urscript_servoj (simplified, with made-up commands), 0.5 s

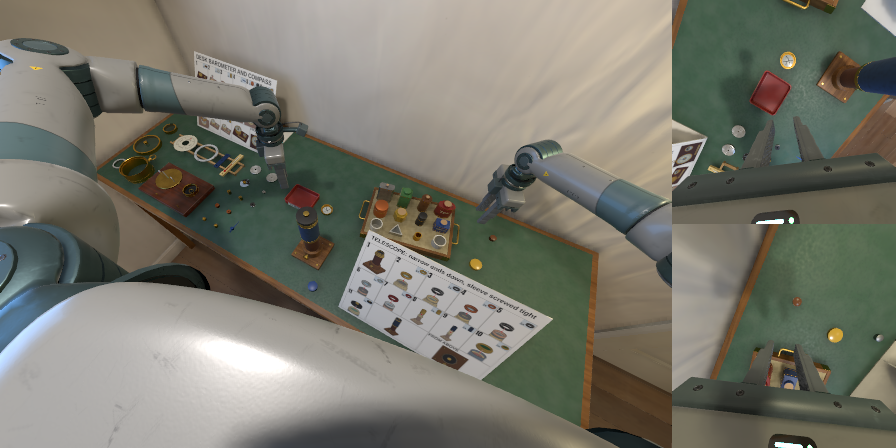R joints 66 35 -86 72 -106 74 -60, 688 -279 113, 1 1 -100, -99 -15 -1, 38. L joints 83 56 -110 104 79 -66 -9, 557 359 178, 0 0 -100, -87 -50 0, 35. Torso joints 885. Base. Camera 119 23 813, 46 17 -87, 34 -94 0
right: servoj([1.1560, 0.6086, -1.5080, 1.2553, -1.8470, 1.2875, -1.0502])
right: rq_move(180)
left: servoj([1.4526, 0.9746, -1.9119, 1.8132, 1.3868, -1.1599, -0.1603])
left: rq_move(185)
set_torso([0.885])
set_base([0.000, 0.000, 0.0000])

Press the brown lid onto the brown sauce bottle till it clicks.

right: servoj([1.0687, 0.6596, -1.4991, 1.0790, -1.8188, 1.1645, -1.2689])
left: servoj([1.4523, 0.9740, -1.9119, 1.8117, 1.3871, -1.1600, -0.1610])
set_base([0.000, 0.000, -0.0002])
